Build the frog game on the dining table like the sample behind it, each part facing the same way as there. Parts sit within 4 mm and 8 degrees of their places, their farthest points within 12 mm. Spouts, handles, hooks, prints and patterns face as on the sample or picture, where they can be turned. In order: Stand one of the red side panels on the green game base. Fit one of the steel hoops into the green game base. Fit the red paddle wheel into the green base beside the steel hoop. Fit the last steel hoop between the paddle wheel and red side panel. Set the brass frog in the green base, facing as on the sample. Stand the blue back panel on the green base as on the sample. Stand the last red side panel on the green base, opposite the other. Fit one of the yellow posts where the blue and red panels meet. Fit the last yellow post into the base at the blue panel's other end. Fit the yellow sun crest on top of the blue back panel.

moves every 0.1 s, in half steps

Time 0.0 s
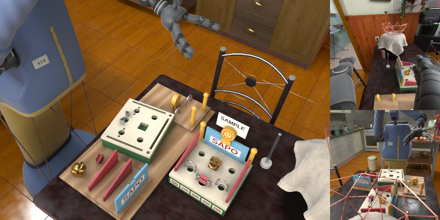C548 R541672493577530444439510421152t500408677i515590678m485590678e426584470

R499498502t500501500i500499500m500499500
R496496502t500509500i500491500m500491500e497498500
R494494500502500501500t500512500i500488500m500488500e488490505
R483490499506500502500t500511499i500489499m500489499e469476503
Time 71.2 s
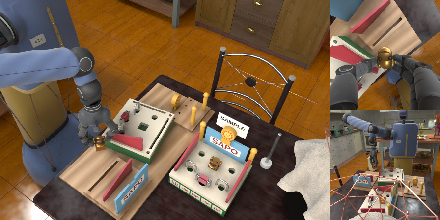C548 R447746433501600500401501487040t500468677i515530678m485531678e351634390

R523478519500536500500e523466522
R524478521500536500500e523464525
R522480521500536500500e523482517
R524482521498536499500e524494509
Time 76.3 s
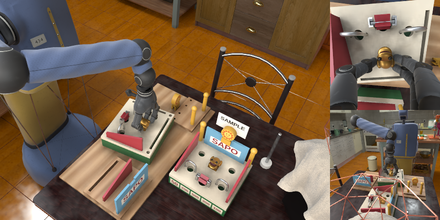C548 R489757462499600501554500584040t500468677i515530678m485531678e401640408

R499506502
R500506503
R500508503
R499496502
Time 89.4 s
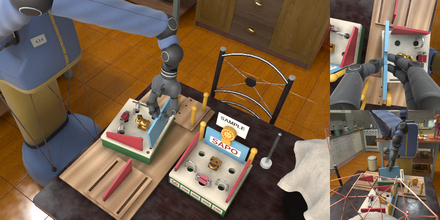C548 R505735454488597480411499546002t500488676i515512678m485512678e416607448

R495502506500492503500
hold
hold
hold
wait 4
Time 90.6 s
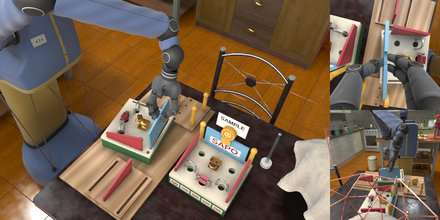C548 R505736455487597480410496544002t500488676i515512678m485512678e417608449

R497506503
R499508504e510506503
R500508503
R499508504499500502500
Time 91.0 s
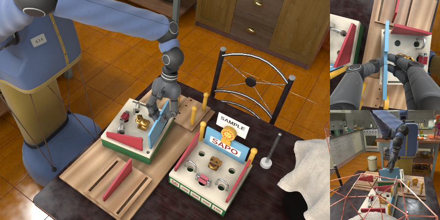C548 R505739455487597480410496544002t500488676i515512678m485512678e418608449

R500508506495500503500
R502506510492500504500
R504508511490500505500
R502510510490500505500
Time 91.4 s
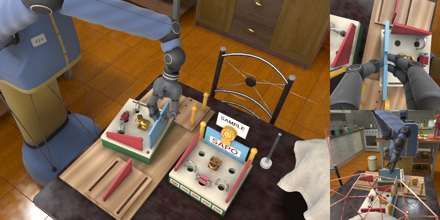C548 R506740456484596477410496544002t500488676i515512678m485512678e422609455

R502510510492500504500
R502510510492498504500
R502512510492498504500
R501514511492500504500
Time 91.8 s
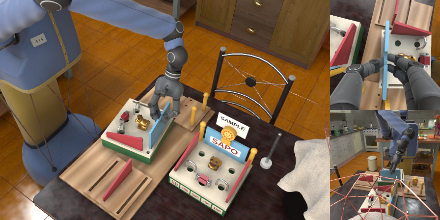C548 R506742457481593470410496544002t500488676i515512678m485512678e427610461

R501514508493500502500
R499514504
R499514502
R499496502
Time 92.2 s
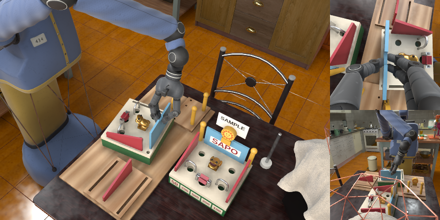C548 R507744458480592467410497544001t500488676i515512678m485512678e429611463

hold
hold
hold
hold
hold
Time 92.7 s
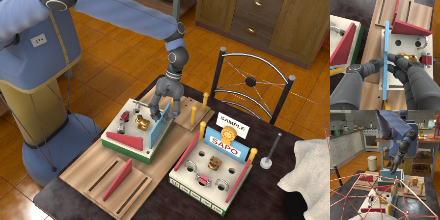C548 R507744458480592467410497544002t500488676i515512678m485512678e429611463

R500494506
hold
hold
R500494503
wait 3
Rt500511495i500491496m500491496
R500496506t500501500i500499500m500499500
Rt500499500i500501500m500501500
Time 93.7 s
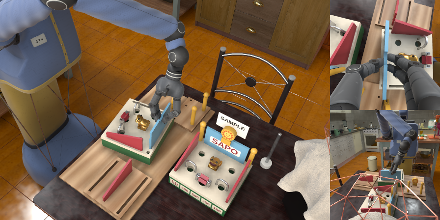C548 R507743458480592467410497544004t500486677i515513678m485513678e429611463

Rt500498500i500503500m500503500
Rt500497499i500504499m500504499
R500496503t500492500i500508500m500508500
R500494503t500488500i500511500m500510500
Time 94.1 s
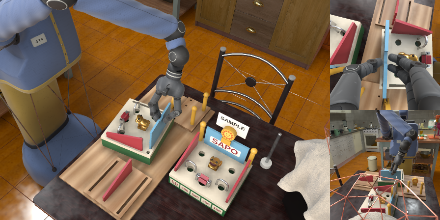C548 R507743458480592467410497544016t500480676i515519678m485519678e429611464

R500488506
R504474511i500505500m500505500
R506458515
R496438517503502497500
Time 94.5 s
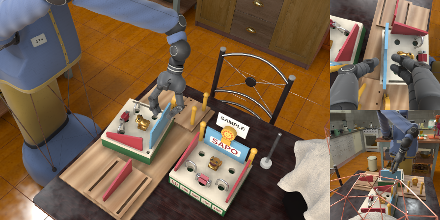C548 R508736461481593467410497544030t500473676i515526678m485526678e428608466

R483424514508502494500
R464416499512502492500e431452460
R447418482513504490500e414452441
R437430463516504490500e404464419
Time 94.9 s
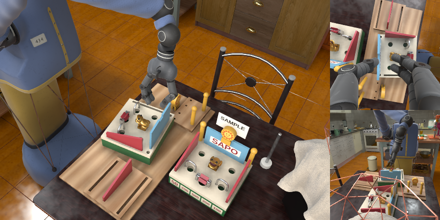C548 R499719459487596476411500546030t500473676i515526678m485526678e412597457

R433446446515504492500e400478411
R431462436515504492500e398490406
R430474431515504492500e397500405
R430486425516504493500e397512405
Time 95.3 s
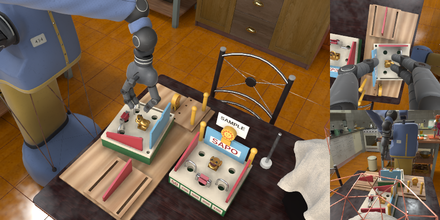C548 R484712444494599488412501548030t500473676i515526678m485526678e387593437

R432494422515504492500e399522409
R436504420515504492500e403530413
R441512421515504492500e406538419
R444524421515504492500e410546421
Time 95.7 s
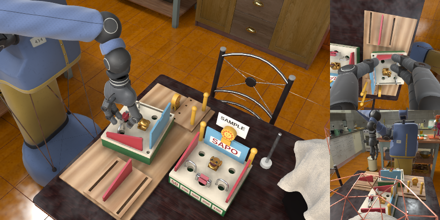C548 R470714426501600500414501550030t500473676i515526678m485526678e364599417

R446534421515504492500e416554426
R454544422515504492500e426560430
R460554427515504492500e435570432
R472564434515504492500e445600420
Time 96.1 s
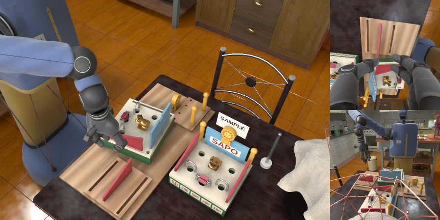C548 R460726409508599512415500553030t500473676i515526678m485526678e347612402

R479574441515504492500e451628412
R489582448513504490500e466612432
R498586462513504490500e477590452
R507578477512502492500e488590458
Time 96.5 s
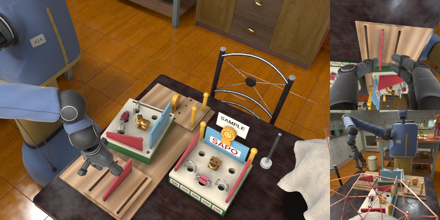C548 R459745398515596523417499555030t500473676i515526678m485526678e338635387

R510568488511502493500e494596461
R512552492508504494500e499582470
R508536496505502497500e500554482
R504518501503500497500
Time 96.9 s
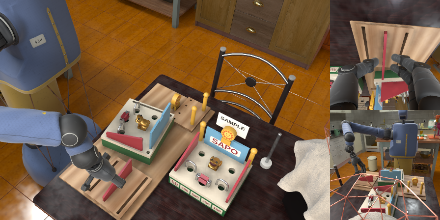C548 R461756396518594529417498556030t500473676i515526678m485526678e338651381

R505504504
R502500504
R500498503500502500500
hold
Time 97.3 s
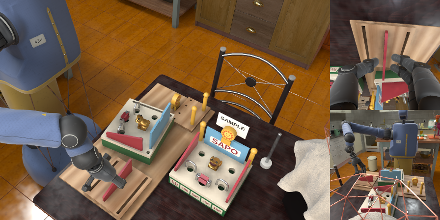C548 R462756396518594529418499557030t500473676i515526678m485526678e338652380

hold
hold
R502514507t500505500i500495500m500495500
R505532510502500501500
R507542514i500495500m500495500
